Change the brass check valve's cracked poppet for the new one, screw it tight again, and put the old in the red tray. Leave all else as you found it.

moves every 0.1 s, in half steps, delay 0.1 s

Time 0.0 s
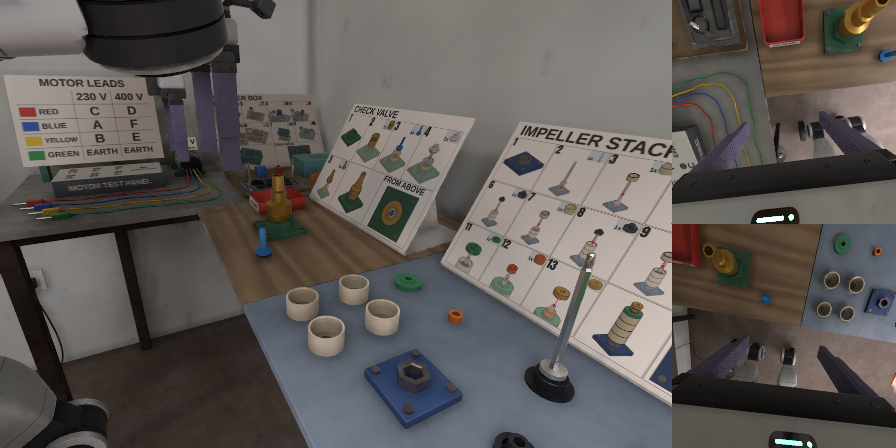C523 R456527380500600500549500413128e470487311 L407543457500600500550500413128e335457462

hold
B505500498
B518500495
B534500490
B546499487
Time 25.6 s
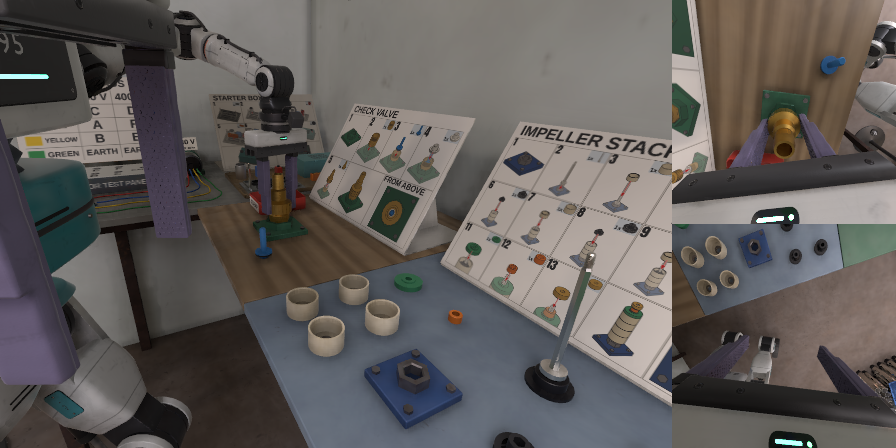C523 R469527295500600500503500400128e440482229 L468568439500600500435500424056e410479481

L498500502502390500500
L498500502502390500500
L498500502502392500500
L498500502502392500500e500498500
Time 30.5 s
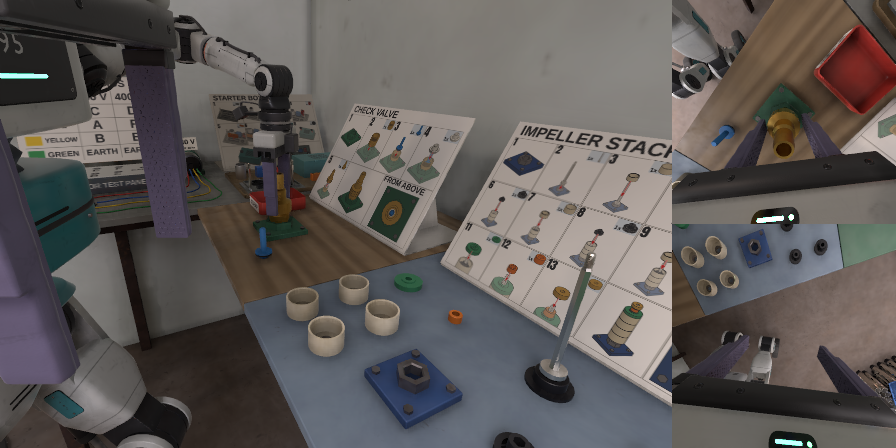C523 R469527295500600500503500400128e440482229 L468568439500600500524500597066e409480482

L498500500500498500476
hold
L500500500
hold
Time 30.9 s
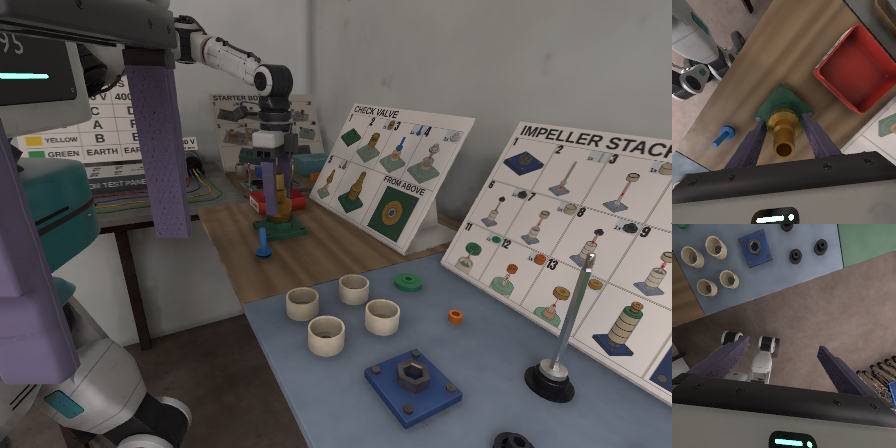C523 R469527295500600500503500400128e440482229 L467568439500600500524500597066e409480482

hold
hold
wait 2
L502500500500472500500
L502500500500440500500
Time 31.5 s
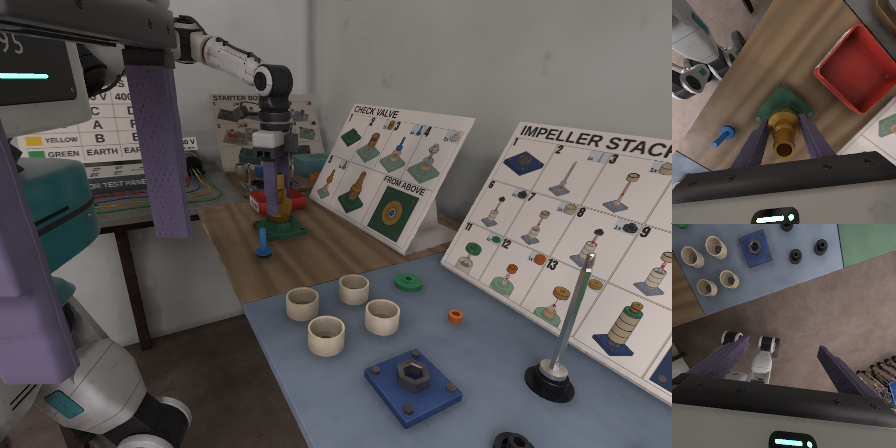C523 R469527295500600500503500400128e440482229 L467568439500600500521500598055e409480482

L502500500500416500500
L502500500500398500500e500500500
L502500502500390500500
L502500502500390500500
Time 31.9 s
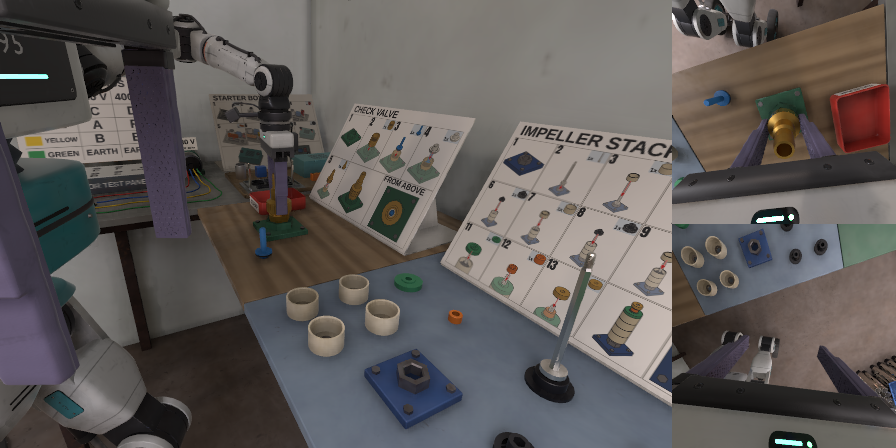C523 R469527295500600500503500400128e440482229 L467568439500600500455500589055e409480482

L502500502500390500500
L502500502500390500500e498500502
L502500502500390500500
L500500502500390500500
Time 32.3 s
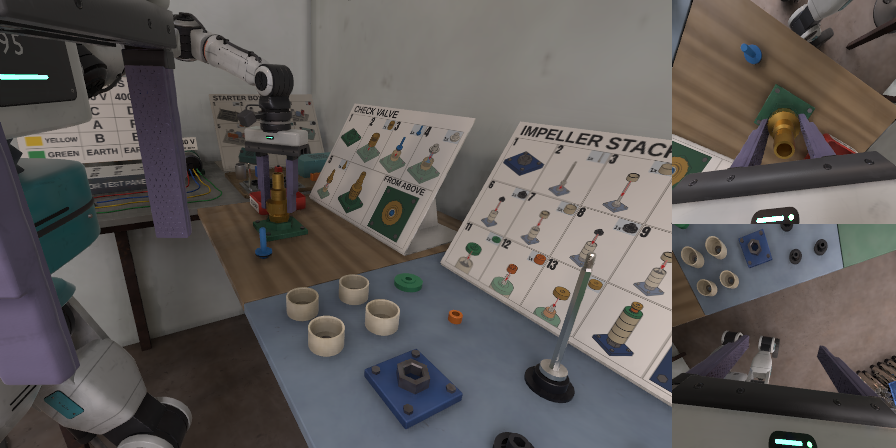C523 R469527295500600500503500400128e440482229 L468568439500600500404500528055e410479482

L500500502500390500500e498502502
L500500502500390500500
L499500504500390500500
L499500504500390500500
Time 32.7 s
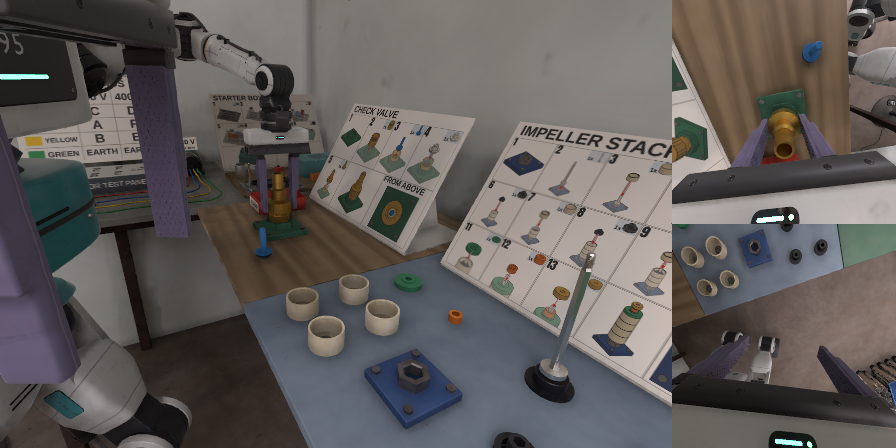C523 R469527295500600500503500400128e440482229 L468568439500600500415500447055e410479481

L500500502500390500500e498500502
L498500502500390500500
L498500502500390500500
L498500502502390500500
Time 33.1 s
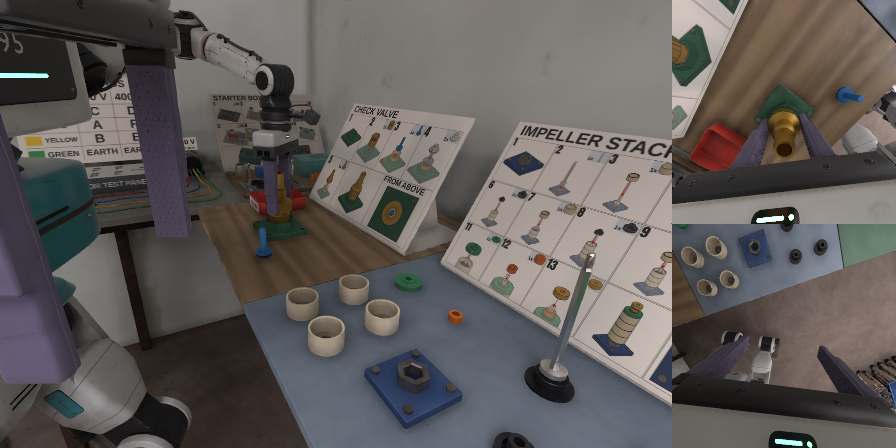C523 R469527295500600500503500400128e440481229 L468568439500600500482500402055e410478481

L498500502502390500500e500500500
L498498502502390500500
L498498502502392500500
L498496500502392500500
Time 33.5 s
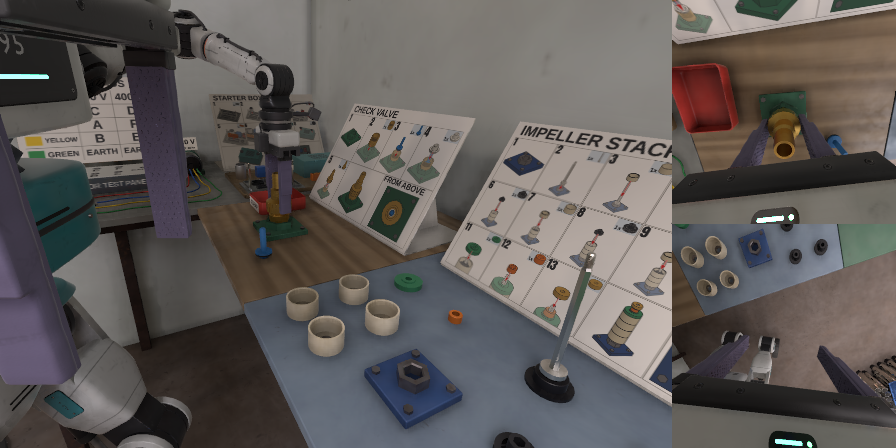C523 R469527295500600500503500400128e440482229 L468568439500600500561500421055e409478481

L498496500502390500500
L498496500500390500500e500496498
L498494500500392500500
L498494500500396500500e500498498
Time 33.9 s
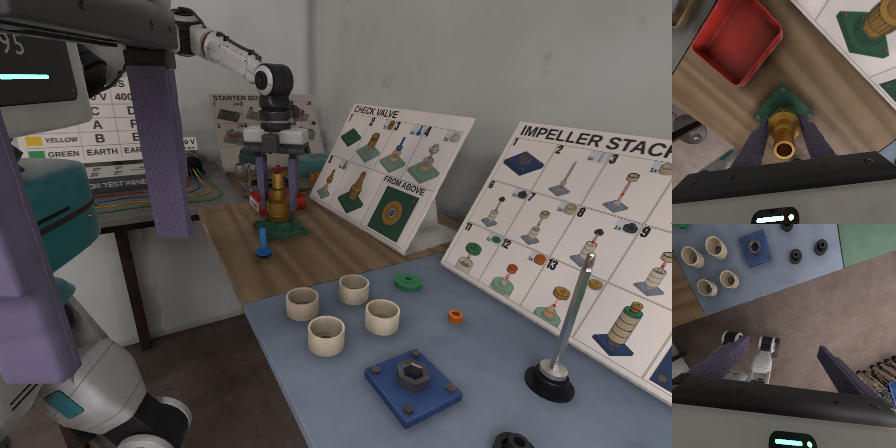C523 R469527295500600500503500400128e440482229 L468568440500600500600500492055e409476481

L500494500500416500500
L500496500500444500500
L500496500500472500500
hold
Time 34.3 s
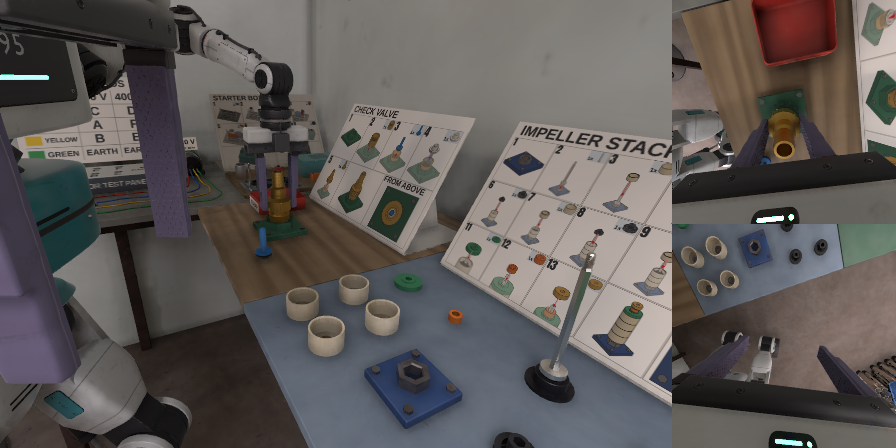C523 R469527295500600500503500400128e440482229 L467567440500600500589500545055e409475481

hold
L502484498
L502468498
L500452500
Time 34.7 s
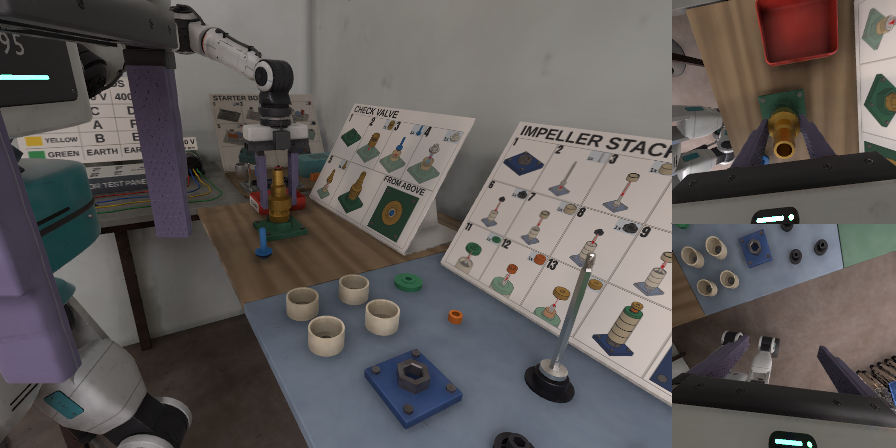C523 R469527295500600500503500400128e440482229 L468565439500600500589500546055e409475481

L502440502
L517448508
L537464518e516486491
L557484531e532486485
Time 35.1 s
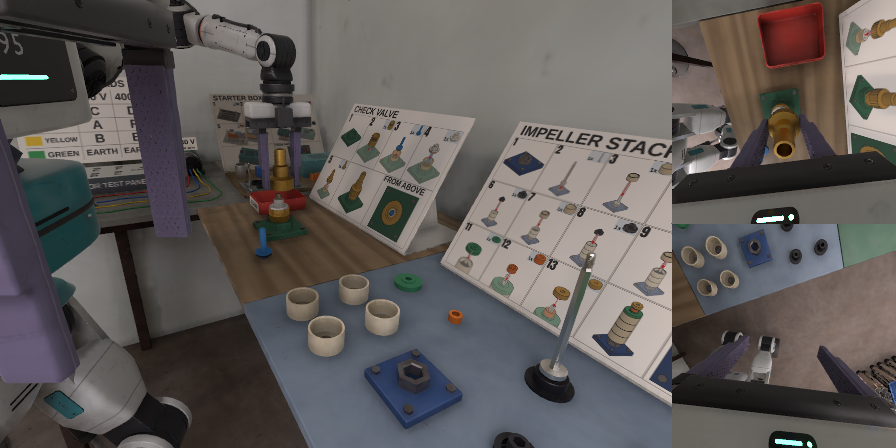C523 R469527295500600500503500400128e440482229 L470554441500600500589500546055e407472480

L571500538e543486481
L573520539
L568538536
L553560530
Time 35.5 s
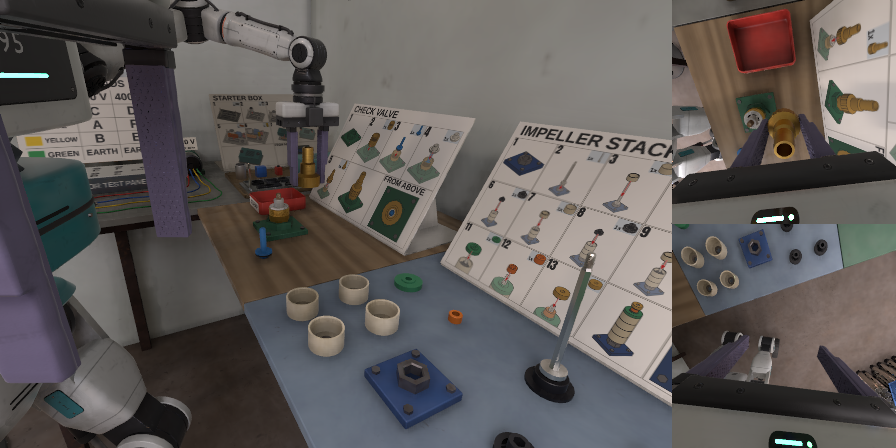C523 R469527295500600500503500400128e440481229 L485556449499600500589501546055e417470476

L536574520
L520574511e534510483
L509566506e529500482
L502552502e524500485
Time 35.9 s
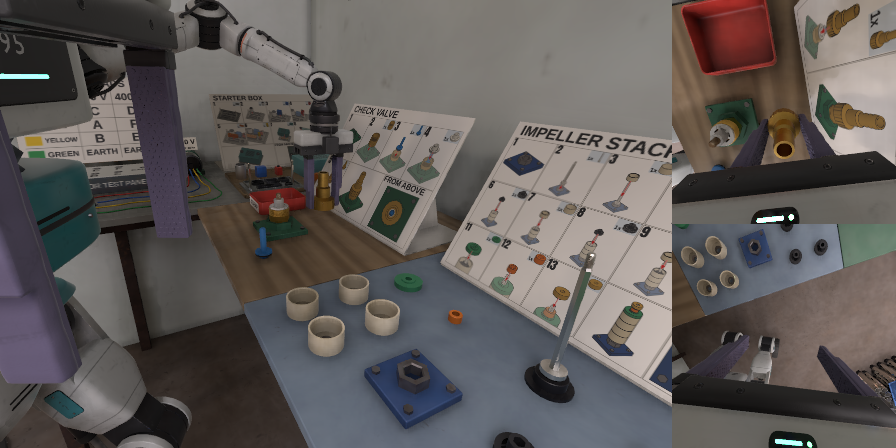C523 R469527295500600500503500400128e440482229 L492572453499600500589501546055e426473472

L498538500e516504491
L498524500
L500516500500500500519
L500506500
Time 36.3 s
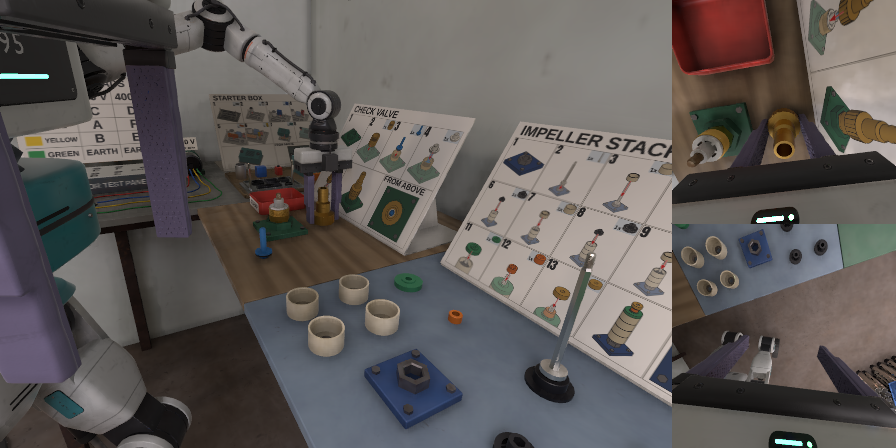C523 R469527295500600500503500400128e440482229 L492580453500600500589500546055e430473470

hold
hold
hold
L500502500
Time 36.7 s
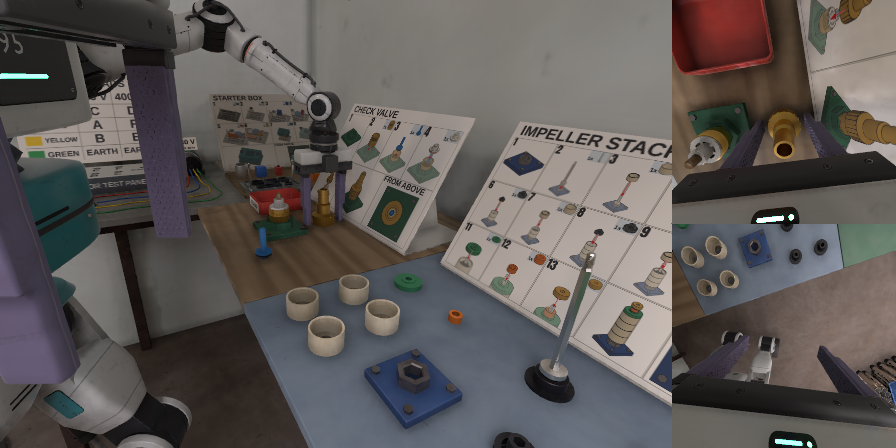C523 R469527295500600500503500400128e440482229 L492580453500600500589500546074e430474470

hold
hold
hold
L500484500
L500466500
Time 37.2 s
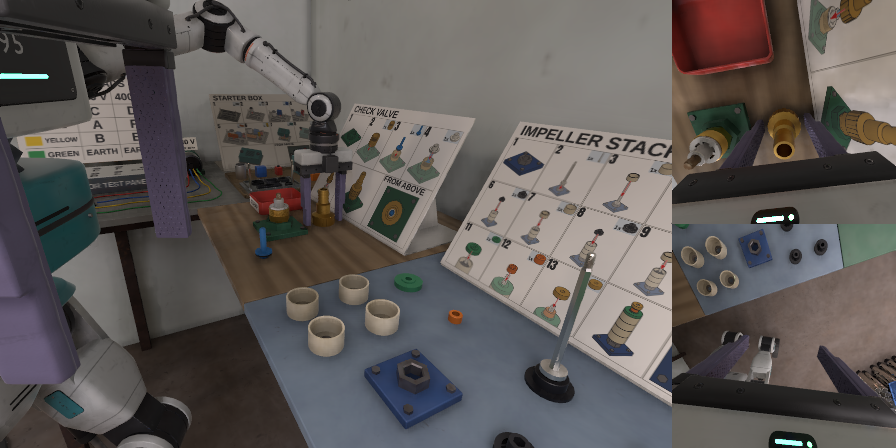C523 R469527295500600500503500400128e440482229 L492581453500600500589500546074e430474470

L500446500
L498430500
L500416500
L497416497
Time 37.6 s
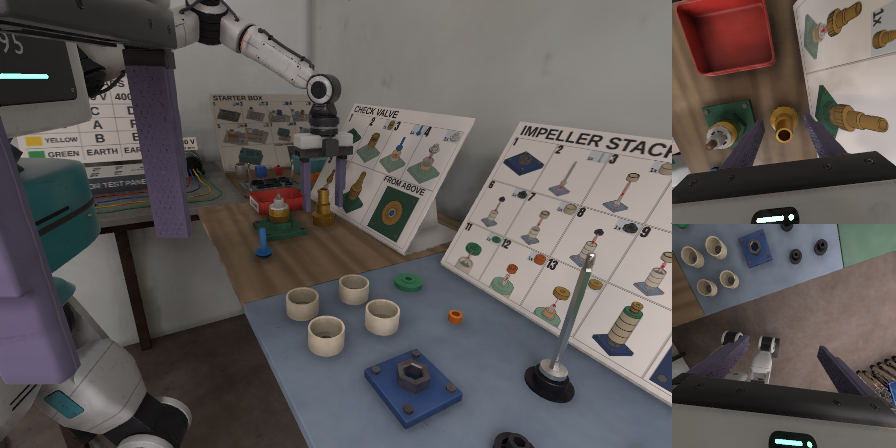C523 R469527295500600500503500400128e440482229 L492569453500600500589500546074e427469471

L474436486
L445462471500500500466
L423482460
L412494452
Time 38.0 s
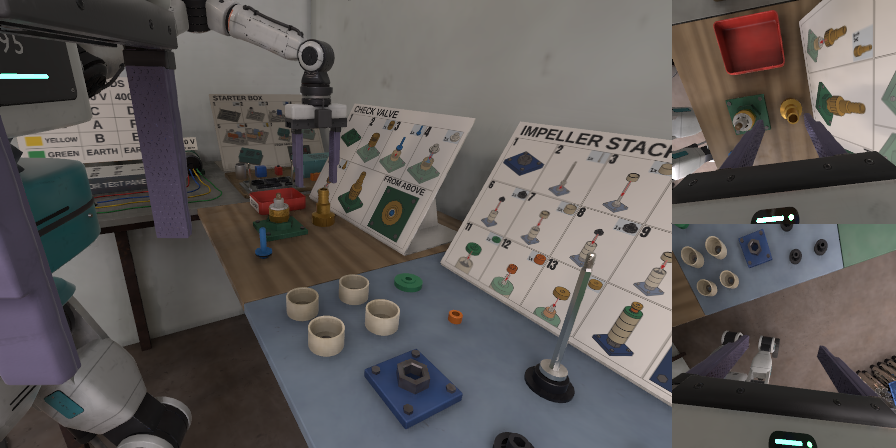C523 R469527295500600500503500400128e440482229 L486555450501600500589499546074e418464473

L418508455
L434520463
L462536479
L487548493
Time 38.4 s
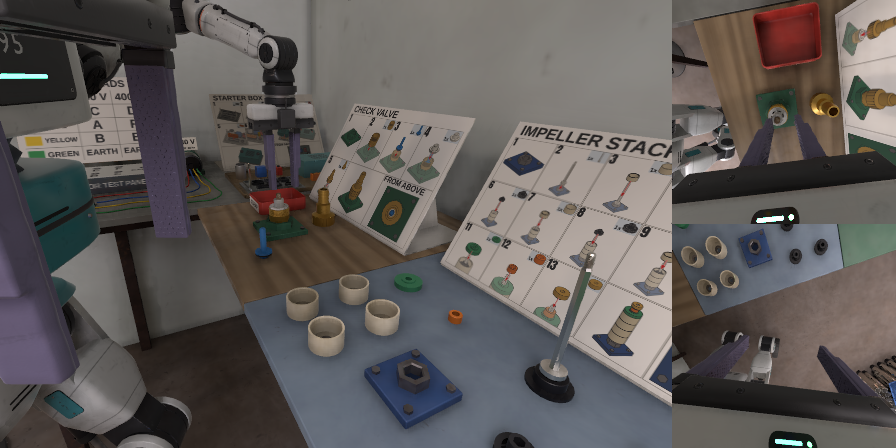C523 R469527295500600500503500400128e440482229 L469556440501600500589499546040e408465478

L498542500
L500526502
L500512500
hold
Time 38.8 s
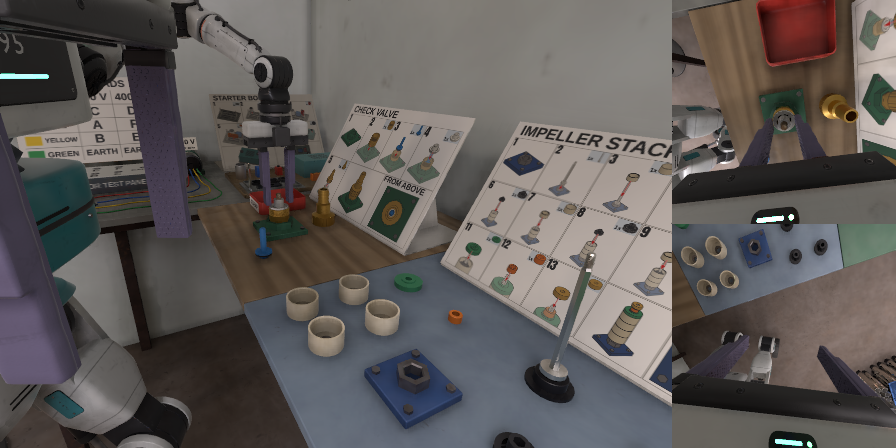C523 R469527295500600500503500400128e440482229 L468565439500600500589500546040e410467478

hold
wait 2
L500500500500500500468
hold
hold
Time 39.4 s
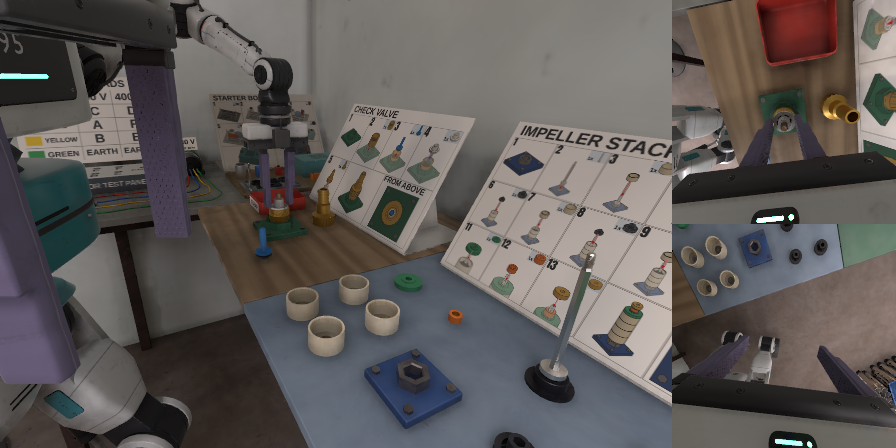C523 R469527295500600500503500400128e440482229 L468565439500600500589500546040e410467477

hold
hold
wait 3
L500486500
L500468500e489498502
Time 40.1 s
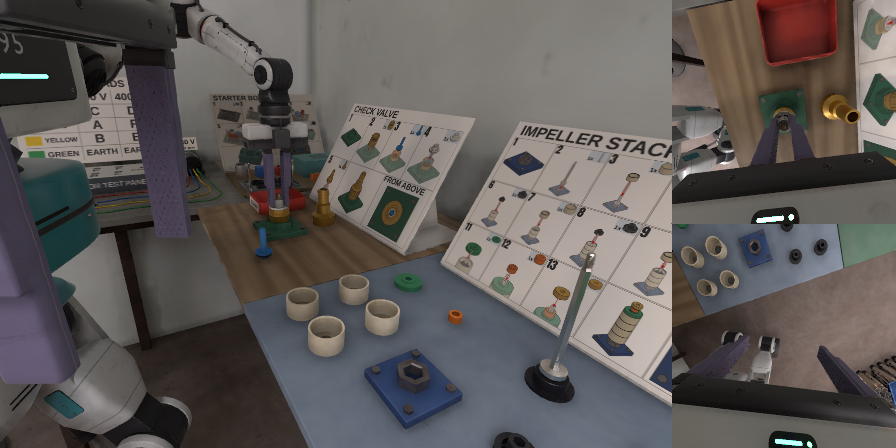C523 R469527295500600500503500400128e440482229 L468565439500600500589500546021e410467477

L500450500e483494502
L503440497e488488497
L516448481502502502500
L531466462502504502500
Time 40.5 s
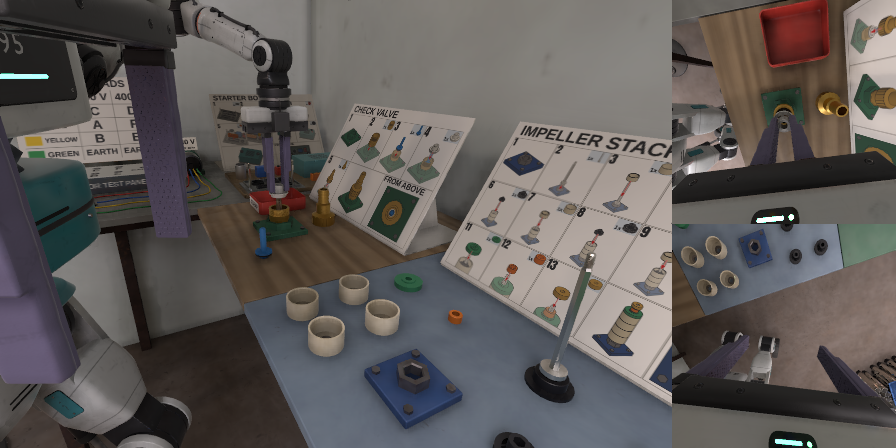C523 R469527295500600500503500400128e440482229 L468555439501600500589499546021e407466478

L548492441500506500500
L555518428498508500500
L549552437498508500500
L537578453498506498500
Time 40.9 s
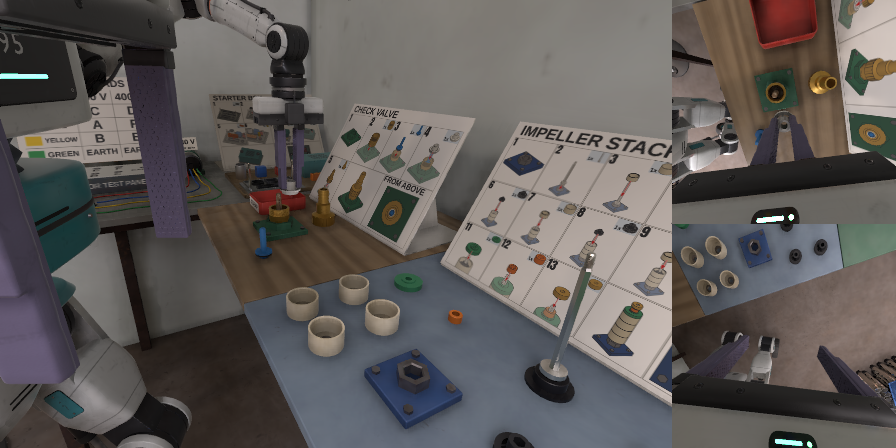C523 R469527295500600500503500400128e440482229 L477553427499600501591501542021e421458468

L523586472498506498500
L511582488498506498500
L503566497498504498500
L500548500
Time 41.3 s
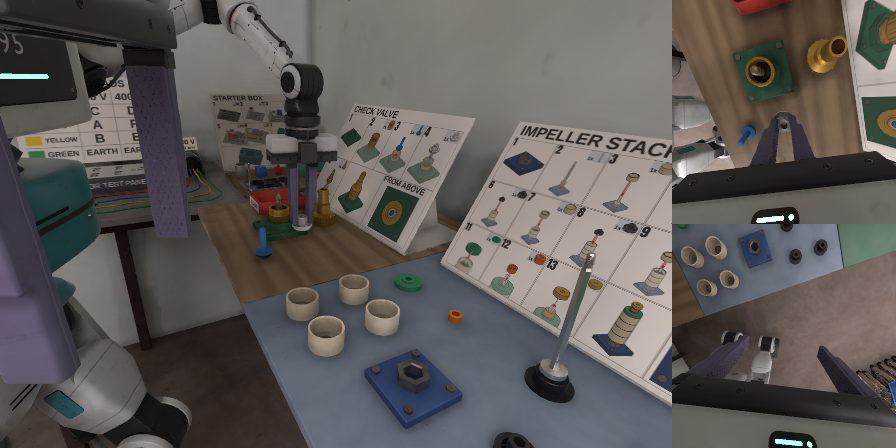C523 R469527295500600500503500400128e440482229 L483570420499600501593501537021e435462460

L500530502
L500520502500500500515
hold
hold
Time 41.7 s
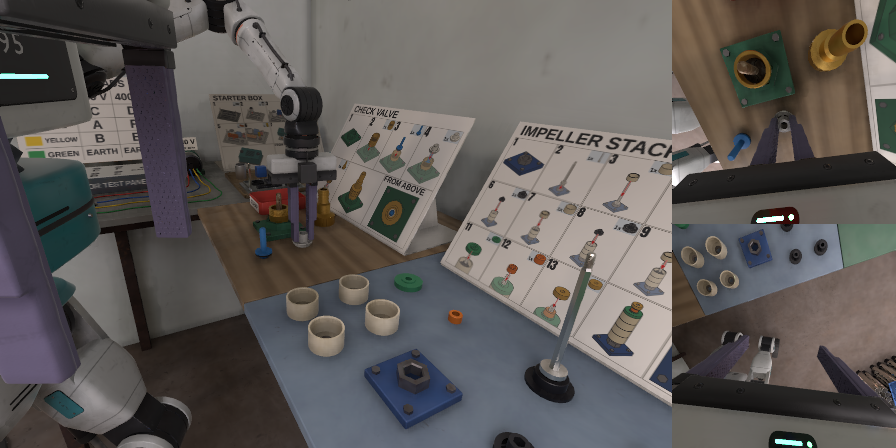C523 R469527295500600500503500400128e440482229 L483578420500600500593500537021e438465460

L500502500
hold
hold
L500478500
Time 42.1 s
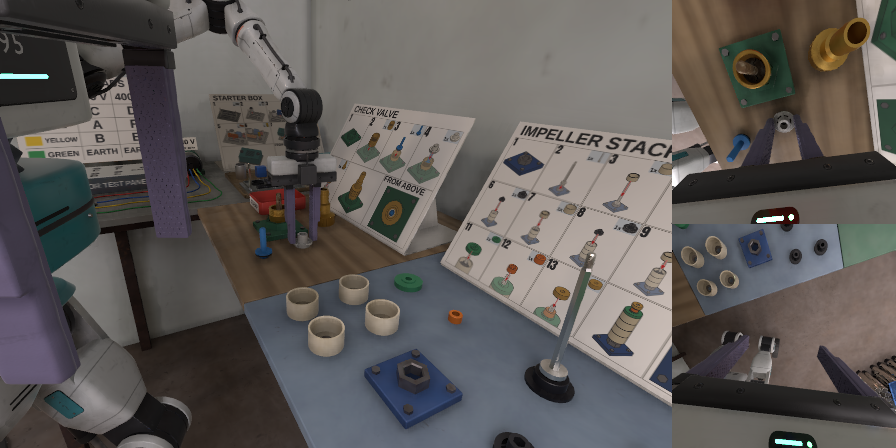C523 R469527295500600500503500400128e440482229 L483578420499600500593500537036e438465460

L500454500
L497434503e467480517
L492424510500500500496
L480424526
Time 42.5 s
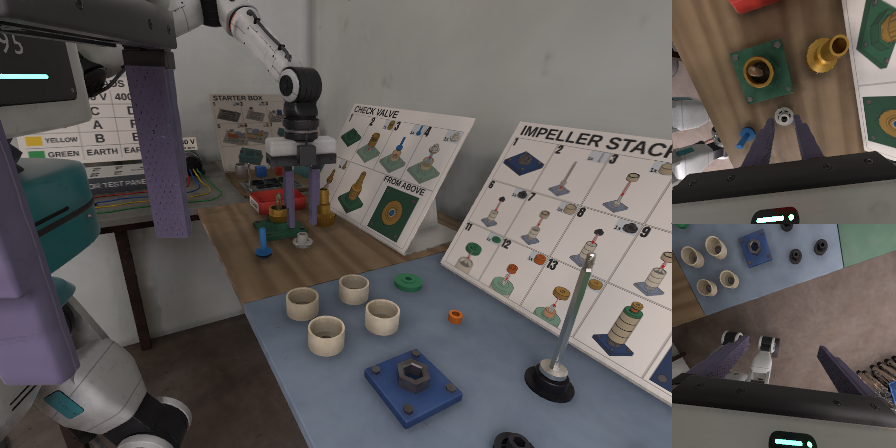C523 R469527295500600500503500400128e440482229 L482567421500600500593500537036e434462462

L468432542
L456456558
L448480568
L452502561
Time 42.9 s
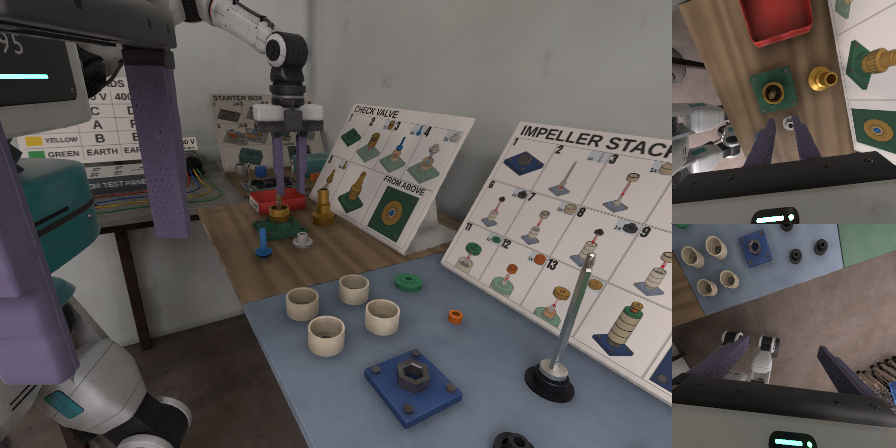C523 R469527295500600500503500400128e440482229 L474555431500600500593500536032e419460470

L461520547
L477538528
L493548511
L498542502
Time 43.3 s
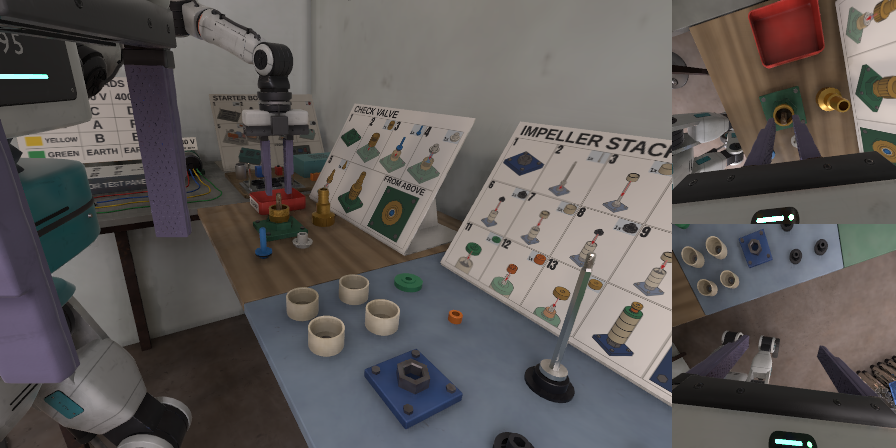C523 R469527295500600500503500400128e440482229 L468560439500600500593500536032e408466478

L500526500
L500512500
hold
hold
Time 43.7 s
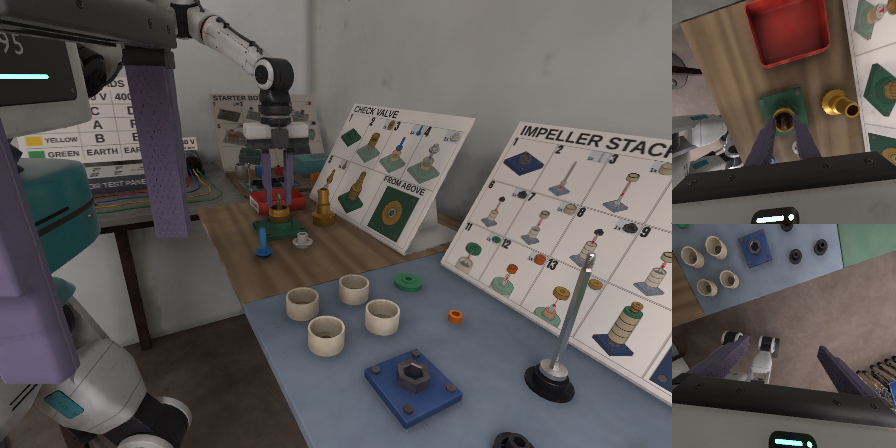C523 R469527295500600500503500400128e440482229 L468565439500600500593500536032e411467477

L500500500500500500468
hold
hold
hold
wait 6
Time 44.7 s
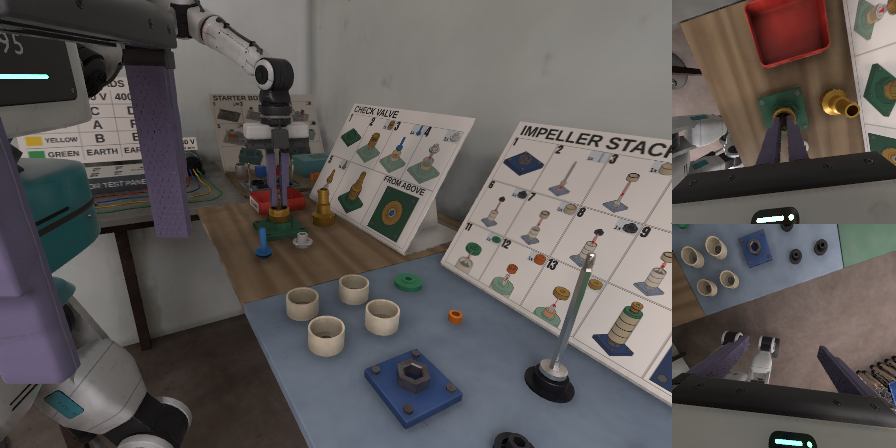C523 R469527295500600500503500400128e440482229 L468565439500600500593500536011e411467477

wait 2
L500488500
L500474500
L500460500
L499454504
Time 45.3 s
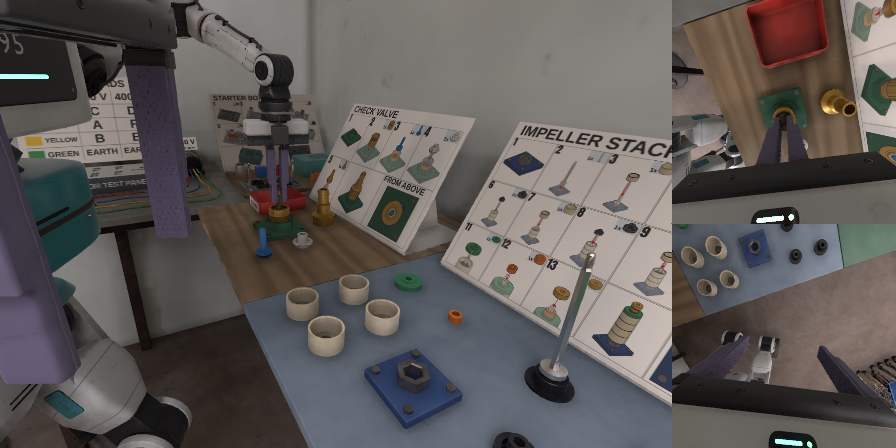C523 R469527295500600500503500400128e440482229 L468562440500600500593500536011e409467478

L494458527e466514515
L487468557
L481482586
L476494601
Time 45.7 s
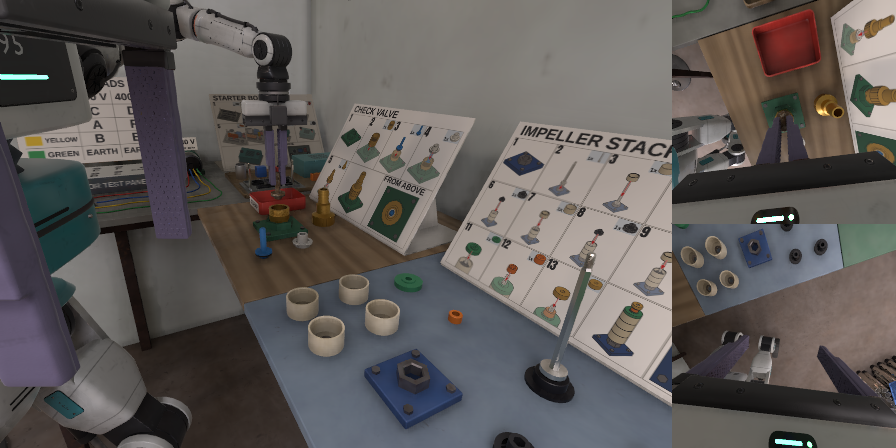C523 R469527295500600500503500400128e440482229 L466553446500600500593500536011e401470481

L476504599502500500500
L480512592e464644517
L480522582e477640501
L478532571e481598492
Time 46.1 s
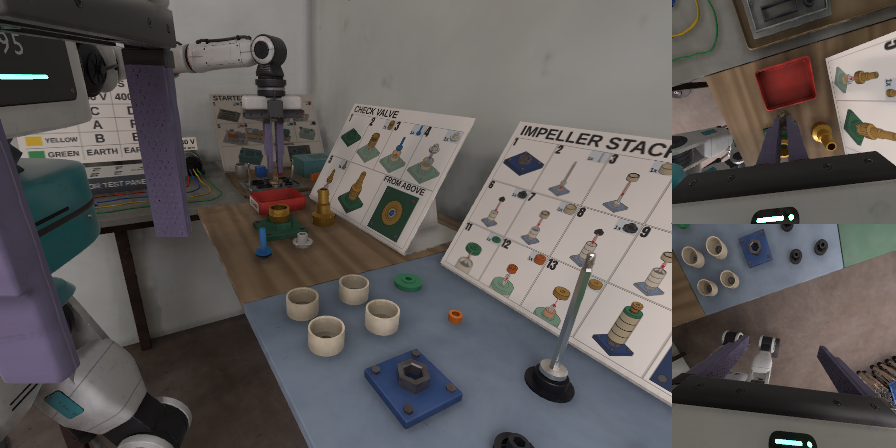C523 R469527295500600501503501400128e440482229 L462553466501600499593499536011e389497487

L484532552
L492530527
L495520511
L499510504
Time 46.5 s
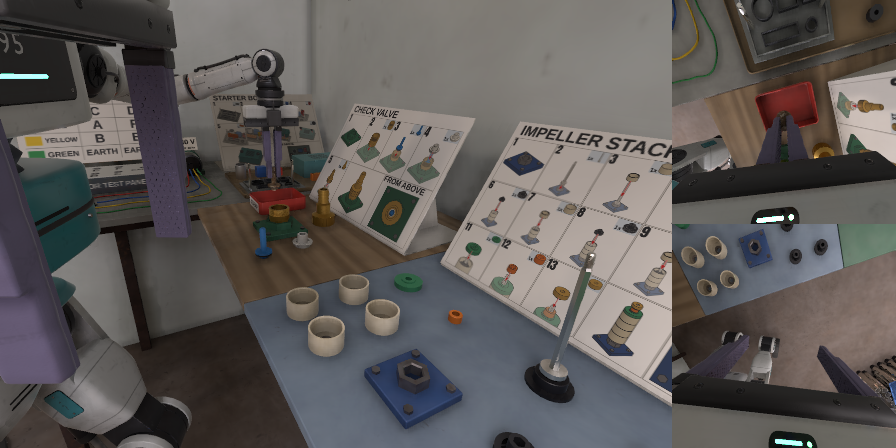C523 R469527295500600500503500400128e440482229 L459560477500600499593500536011e386512485

hold
hold
L500500500
L500506500
L500518500
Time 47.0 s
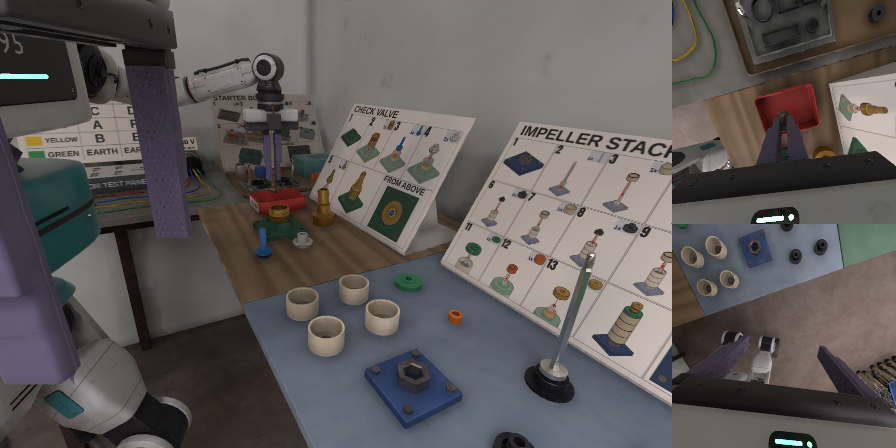C523 R469527295500600500503500400128e440482229 L459561478500600500593500536011e386512485

L500534500e494506499
L500544500
L500538500
L500526500500500500517
